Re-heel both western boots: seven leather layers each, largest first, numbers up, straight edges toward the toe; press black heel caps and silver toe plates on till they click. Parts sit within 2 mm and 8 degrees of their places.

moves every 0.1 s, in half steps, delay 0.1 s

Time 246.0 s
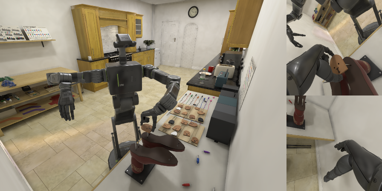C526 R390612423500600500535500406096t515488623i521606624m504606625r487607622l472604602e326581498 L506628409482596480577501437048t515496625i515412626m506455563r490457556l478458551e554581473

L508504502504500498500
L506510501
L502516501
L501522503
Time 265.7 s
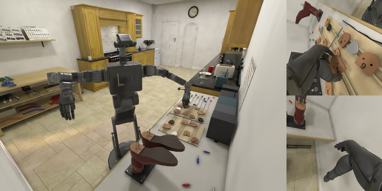C526 R391612424500600500535500406096t515488623i521606624m504606625r487607622l472604602e326581498 L611676550526595481564498577044t515494624i515413625m506456568r490460560l479460554e555602610

L423454395510532503500
L423454392508534502500m500500497r500499498
L424454393505532503500m500499498r499499498l500499499
L424454393505532503500
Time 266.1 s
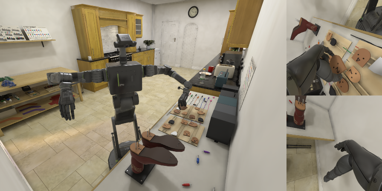C526 R391612423500600500535500406096t515488623i521606624m504606625r487607622l472604602e326581498 L595667528520596482581494559044t515494624i515413625m506456564r490459557l479460552e563594607

L424454393507532504500
L426454394507534504500m500499499r500498499l500499499
L426454394505534503500e568482415
L426454394503532502500
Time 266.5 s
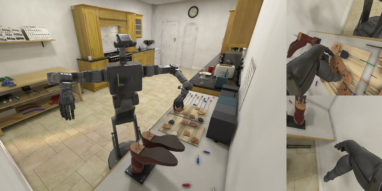C526 R391612423500600500535500406096t515488623i521606624m504606625r487607622l472604602e326581498 L579657506514597482592494538045t515494624i515413625m506455563r490458556l478459551e577588593

L423454395502532504500
L423454395502532504500
L424454393502534504500
L424454390502534504500
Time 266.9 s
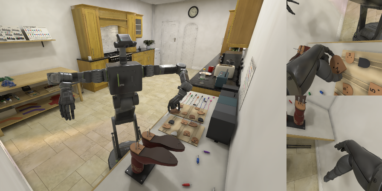C526 R391612424500600500535500406096t515488623i521606624m504606625r487607622l472604602e326582498 L562647484508598482599495515045t515494624i515413625m506455563r490457556l478458551e590582570

L424456393502532504500e514452350
L423454395501532503500e498454349
L426454394500534504500e483460354
L423454395500534504500e467466354
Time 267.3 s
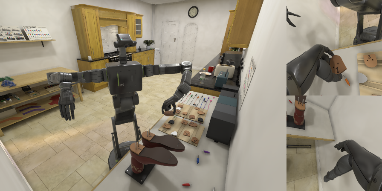C526 R391612423500600500535500406096t515488623i521606624m504606625r487607622l472604602e326581498 L546638462502599483599497490045t515494624i515413625m506454563r490457556l478458551e594572538

L423454395500534504500e454474357
L425454396498532503500e443480367
L423454395498532503500
L423458395496534502500
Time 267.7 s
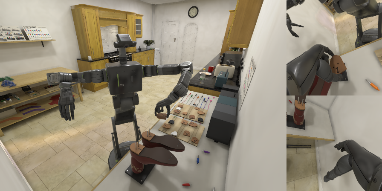C526 R391612423500600500535500406096t515488623i521606624m504606625r487607622l472604602e326582498 L530629439495599484594500467045t515494624i515413625m506455563r490457556l478458551e585566508

L423466395496534502500e404502381
L427476397496532502500e393514388
L432490405496530502500e385534397
L448512428496524502500e401542424
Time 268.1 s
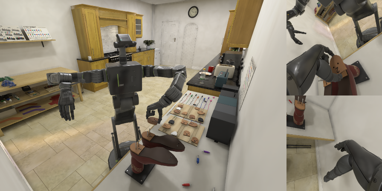C526 R391612423500600500535500406096t515488623i521606624m504606625r487607622l472604602e326582498 L513622417489598484583501445045t515494624i515413625m506455563r490457556l478458551e565566482

L471534459497514501500e437546457
L493534484
hold
hold
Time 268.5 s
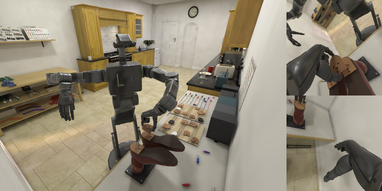C526 R391612423500600500535500406096t515488623i521606624m504606625r487607622l472604602e326582498 L507628409486598485578501437045t515494624i515413625m506455563r490457556l478458551e550575471

hold
hold
Lt502490500
hold
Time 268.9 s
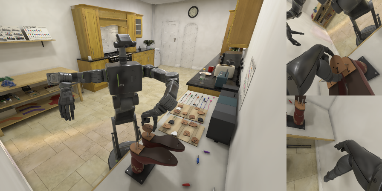C526 R391612423500600500535500406096t515488623i521606624m504606625r487607622l472604602e326582498 L507628409487598484578501437045t515494624i515413625m506455563r490457556l478458551e551575471

L502498504
L503498507499500502500
hold
hold
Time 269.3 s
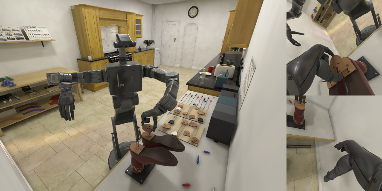C526 R391612423500600500535500406096t515488623i521606624m504606625r487607622l472604602e326582498 L507628409486598484578501437045t516494624i515413625m506455563r490457556l478458551e551575471

hold
L502502501499502502500t499490500
L502506501495502504500
L503510502
L503514502
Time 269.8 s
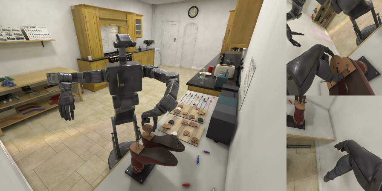C526 R391612423500600500535500406096t515488623i521606624m504606625r487607622l472604602e326582498 L507629409485597483577501437045t515494624i515413625m506455563r490457556l478458551e552576472

L501522503
L501528503
L501534503
L501536503
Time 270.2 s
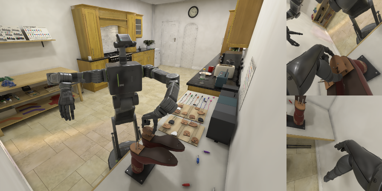C526 R391612423500600500535500406096t515488623i521606624m504606625r487607622l472604602e326582498 L507634409484597482577501437045t515494624i515413625m506455563r490457556l478458551e552579472

L501532503
L502522501
hold
hold
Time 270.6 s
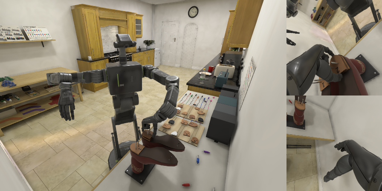C526 R391612423500600500535500406096t515488623i521606624m504606625r487607622l472604602e326582498 L507640409484597482577501437045t515494624i515413625m506455563r490457556l478458551e552583472

L501498503
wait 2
Lt501495500i500505500
L502500501t501500500i500501500
Lt500501500i500499500
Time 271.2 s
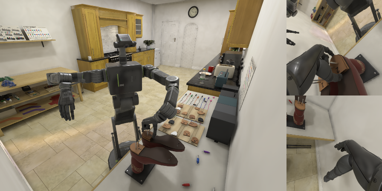C526 R391612423500600500535500406096t515488623i521606624m504606625r487607622l472604602e326582498 L507641409484597482577501437045t515494624i515413625m506455563r490457556l478458551e552583472

L501492503t499502500i500498500
L501468503t499502500i500498500e501478498
L503440502500498500500t499503500i500497500e505464503
L511416509502490501500t500504500i500495500m500501504r500502504l500501503e520456510
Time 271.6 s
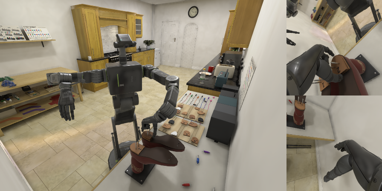C526 R391612423500600500535500406096t515488623i521606624m504606625r487607622l472604602e326582498 L507639409484597482577501437048t515496624i515411625m506455563r490457556l478458551e552582472

L521406515505478503500m500502507r500501503e538456526
L538432526508458507500m500502507r500502507l501502506e569468549
L552470534509442508500m500501507r500500504l500501504e588484570
L560494539511434509500t500501500m500500505r500500504l500500503e590494578
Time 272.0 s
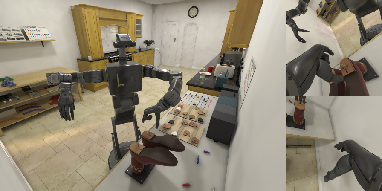C526 R390612423500600500535500406096t515488623i521606624m504606625r487607622l472604602e326582498 L513622412486597482589505456053t515500624i515406625m506457570r490459561l478460555e565573481

L562502540511430509500r500500502l500500502e585494587
L558510540511432509500r500500502e574496590
L556516539511432509500e564498591
L556520539509432508500r500500502l501500501e556496593
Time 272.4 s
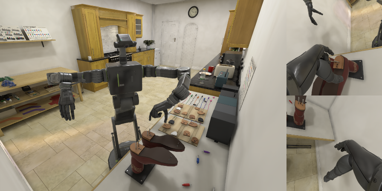C526 R391612423500600500535500406096t515488623i521606624m504606625r487607622l472604602e326582498 L524623419488598484599512498054t515500624i515406625m506457574r490459564l478461558e578572495

L558526540509430508500r500501501e550496596
L558526540508432507500r500501501l501500501e539494589
L558528540508432507500e529486583
L556528539508432507500e520478575
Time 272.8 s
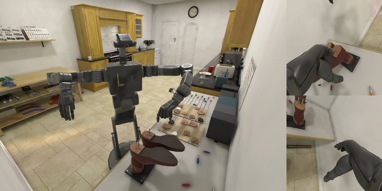C526 R391612423500600500535500406096t515488623i521606624m504606625r487607622l472604602e326581498 L536628428491598485587515547054t515500624i515406625m506457574r490459566l479461559e589571515

L556528539508432507500e516482573
L552526538506434506500e513494567
L548524536506438506500e510506557
L548526536506438506500e510526557
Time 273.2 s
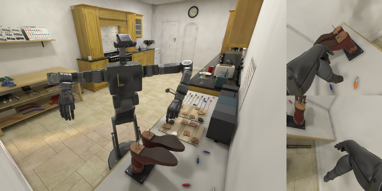C526 R391612423500600500535500406096t515488623i521606624m504606625r487607622l472604602e326581498 L547634436494599486553515583054t515500624i515406625m506457574r490460566l479461559e593568530

L551528536507436504500e510538557
L554528538505432503500e507534554
L556528539504430505500
L553526539502430504500
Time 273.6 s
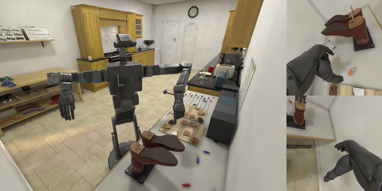C526 R391612423500600500535500406096t515488623i521606624m504606625r487607622l472604602e326581498 L558640444496599488510512599054t515500624i515406625m506457574r490460566l479461559e594574542

L554530542504428505500
L552528541502430504500
L552528541502430504500
L552530541502430504500
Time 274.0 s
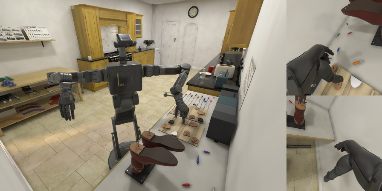C526 R391612423500600500535500406096t515488623i521606624m504606625r487607622l472604602e326581498 L569646453498599488460510591054t515500624i515406625m506457574r490460566l479461559e594578549

L552528541502430504500
L551528543502430504500e501502482
L550530545503430502500
L550530545502430501500
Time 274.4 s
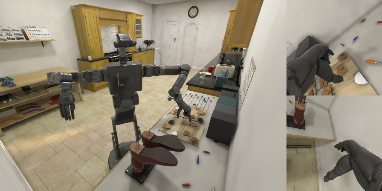C526 R391612423500600500535500406096t515488623i521606624m504606625r487607622l472604602e326581498 L580652462501599489420507560054t515500624i515406625m506457574r490460566l479461559e594580549

L549530546501430503500
L549530546501430503500
L549530546501428503500
L548530544501430503500e501504479
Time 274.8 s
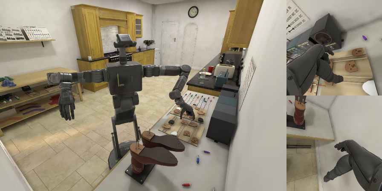C526 R391612423500600500535500406096t515488623i521606624m504606625r487607622l472604602e326582498 L590659472505599490401506513054t515500624i515406625m506457574r490460566l479461559e594582546

L549530546499430502500e500502484
L547528545497432501500
L548530548498430503500
L547528545496434502500
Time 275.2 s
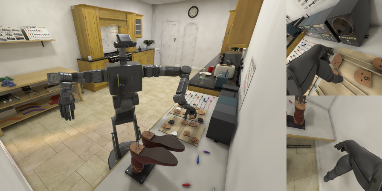C526 R391612423500600500535500406096t515488623i521606624m504606625r487607622l472604602e326582498 L600665482508599492407504463054t515500624i515406625m506457574r490460566l479461559e594583543

L542528542497438501500
L533532534497450501500
L523534523497466501500
L513528513500482500500
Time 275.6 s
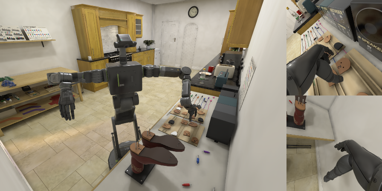C526 R391612423500600500535500406096t515488623i521606624m504606625r487607622l472604602e326582498 L610672492510599493435501424054t515500624i515406625m506457574r490460566l479461559e594586542

hold
hold
L500498500500500500500
hold
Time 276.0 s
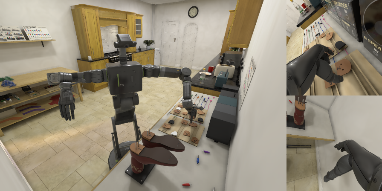C526 R391612423500600500535500406096t515488623i521606624m504606625r487607622l472604602e326582498 L611675493510599494439501421054t515500624i515406625m506457574r490460566l479461559e594587541

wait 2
L499500497
hold
L499500497
hold
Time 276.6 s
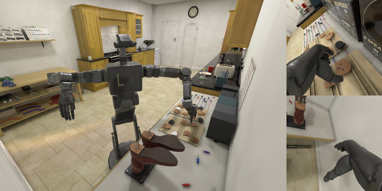C526 R391612423500600500535500406096t515488623i521606624m504606625r487607622l472604602e326582498 L611675493510599494439501421054t515500624i515406625m506457574r490460566l479461559e594587541

hold
L501502498t500499500i500501500
L502520497500494500500t500497500i500503500
L505540496500490500500t500494501i500506501e497510470
L503548495500492500500t500498500i500503500
L505544496500494500500t500498500i500502500
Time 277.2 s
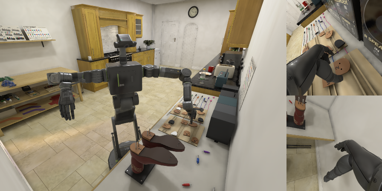C526 R391612423500600500535500406096t515488623i521606624m504606625r487607622l472604602e326582498 L611680492510599494442501419050t515498624i515409625m506457574r490460566l479461559e594588538

L501536498t500495500i500505500m500500499r500500499l500500499
L501524498t500501500i500501500m500500501r500500501l500500501
L500512500t500496500i500505500m500500499r500500499l500500499
Lt500501500i500498500m500500501r500500501l500500501
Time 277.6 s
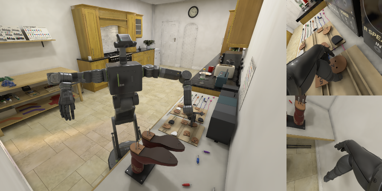C526 R391612423500600500535500406096t515488623i521606624m504606625r487607622l472604602e326582498 L612688492510599494444501417045t515495625i515413626m506457574r490460566l479461559e593592533

hold
hold
hold
Lt500496500i500505500
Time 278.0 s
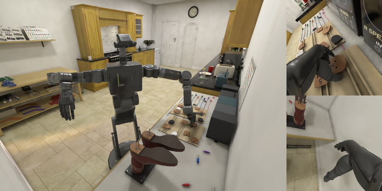C526 R391612423500600500535500406096t515488623i521606624m504606625r487607622l472604602e326582498 L612688492510599494444501417045t515495625i515412626m506457574r490460566l479461560e593592533

Lt500490500i500511500
hold
Lt500490500i500504500
Lt499500500r500500499
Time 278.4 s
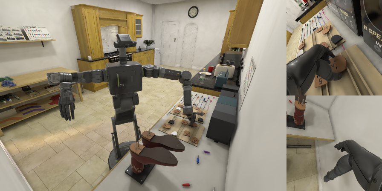C526 R391612423500600500535500406096t515488623i521606624m504606625r487607622l472604602e326582498 L612688492510599494444501417037t515489625i515418626m506457574r490460566l479461560e593592533

Lt500496499i500507499m500500498r500500497l500500498
Lt500495499i501509499m500500497
Lt500492499i500510499m500500497r500500497l501500497
L498488499500502500500t500490499m500500497r500500497
L496468495500504500500m500500497r500500497l501499497
L481450481503514499500t500490500m500500497r500500497
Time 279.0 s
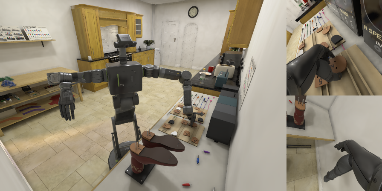C526 R391612423500600500535500406096t515488623i521606624m504606625r487607622l472604602e326582498 L611687492510599494443501418037t515490624i515420625m506456571r490460563l479461557e593591534

L457440460504530500500i501510499m500500497r500500497l500500498
L434436439505546499500m500500497l500500498
L419434425507558500500m500500497r500499497l500500498e497478466
L414436422507562500500e495476455
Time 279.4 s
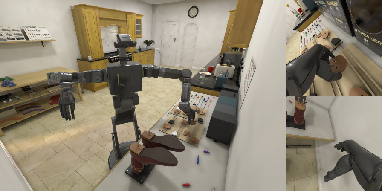C526 R391612423500600500535500406096t515488623i521606624m504606625r487607622l472604602e326582498 L603676485509599494428503431037t515490624i514420625m506456567r490460559l479460554e593588534

L413436419507564500500i501509499m500500497l500499498e492478451
L416438423505562499500e489480449
L414436422505562499500m500499498r499499499e487476445
L414436422507562500500e485470444
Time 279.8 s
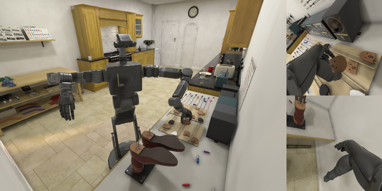C526 R391612423500600500535500406096t515488623i521606624m504606625r487607622l472604602e326582498 L585662468508600495405506470037t515490624i515420625m506456564r490459557l479459552e592583524

L414438422507562500500e480470444
L414436422504562500500r500499499l500499499e480464448
L414436422504564500500e478466452
L416436423503562502500e476464455
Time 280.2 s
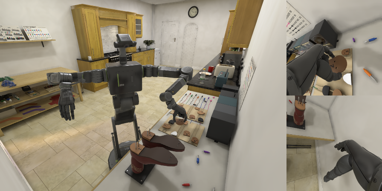C526 R391612423500600500535500406096t515488623i521606624m504606625r487607622l472604602e326581498 L567649452507600497401507516037t515490624i515420625m506455563r490458556l478459551e588577512

L416436423503562502500e473464456
L414434422503564502500e470464456
L416436423504562500500e469464458
L414438422503564502500e471464463
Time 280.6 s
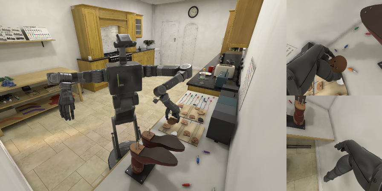C526 R391612423500600500535500406096t515488623i521606624m504606625r487607622l472604602e326581498 L548636435505600498419505558037t515490624i515420625m506455563r490457556l478458551e583569502

L416438423501564503500
L414452422501564503500
L412470418502566501500
L410490417503568502500e456502450
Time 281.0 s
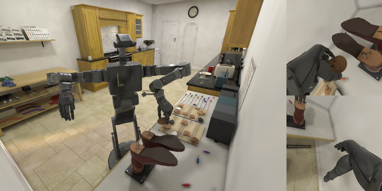C526 R391612423500600500535500406096t515488623i521606624m504606625r487607622l472604602e326581498 L530623418504600498453503588037t515490624i515420625m506455563r490457556l478458551e575563494

L411498415502568504500e451510447
L411500415500568504500e448516447
L412500418500566504500
L414502422500564504500
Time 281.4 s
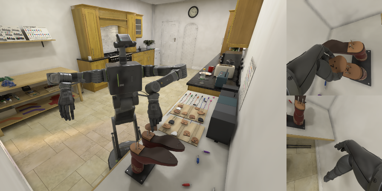C526 R391612423500600500535500406096t515488623i521606624m504606625r487607622l472604602e326582498 L510622401502600500501500600037t515490624i515420625m506455563r490457556l478458551e565564482

L422506429500560504500
L442518446498544503500
L469532470499524502500
L490534489499510502500
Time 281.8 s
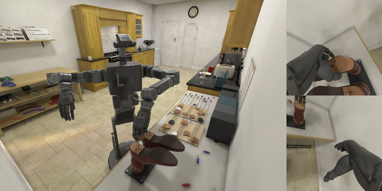C526 R390612423500600500535500406096t515488623i521606624m504606625r487607622l472604602e326582498 L492625385500600500543500590037t515490624i515420625m506455563r490457556l478458551e549574470

hold
L503502502
hold
hold
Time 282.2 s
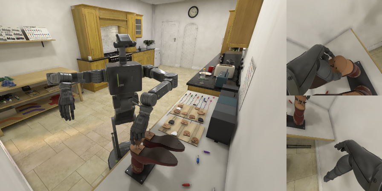C526 R391612423500600500535500406096t515488623i521606624m504606625r487607622l472604602e326582498 L492628384499600499546501589037t515490624i515420625m506455563r490457556l478458551e548576470

hold
hold
L502498504
L504498505
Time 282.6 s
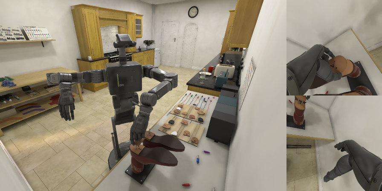C526 R391612423500600500535500406096t515488623i521606624m504606625r487607622l472604602e326582498 L491628384499600499546501589037t515490624i515420625m506455563r490457556l478458551e548576470

hold
hold
hold
L499500502502504501500
L498504499502506504500
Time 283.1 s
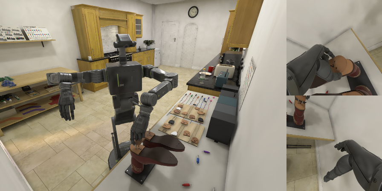C526 R391612423500600500535500406096t515488623i521606624m504606625r487607622l472604602e326582498 L492628384499600499546501589037t515490624i515420625m506455563r490457556l478458551e549576470

L500510500502504504500
L502514501
L502520501
L501528503
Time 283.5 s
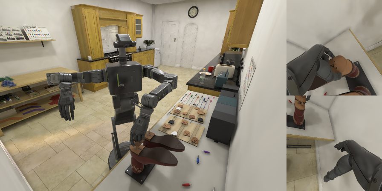C526 R391612423500600500535500406096t515488623i521606624m504606625r487607622l472604602e326582498 L491630384497600501548500588037t515490624i515420625m506455563r490457556l478458551e548578470

L501534503e495510497
L501536503
L501528503
L502522504
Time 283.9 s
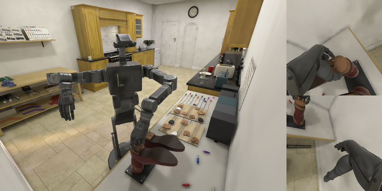C526 R391612423500600500535500406096t515488623i521606624m504606625r487607622l472604602e326582498 L491638384497600501548500588037t515490624i515420625m506455563r490457556l478458551e547582470

L502510504
hold
hold
hold
L502498501
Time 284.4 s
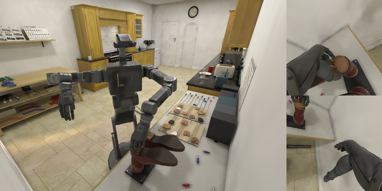C526 R391612423500600500535500406096t515488623i521606624m504606625r487607622l472604602e326582498 L491641384497600501548500588037t515490624i515420625m506455563r490457556l478458551e548583470

Lt500495500i501505500
Lt501500500i500501500
L501498503t500501500i500499500
Lt500502500i500498500
L501482503t500502500i500498500
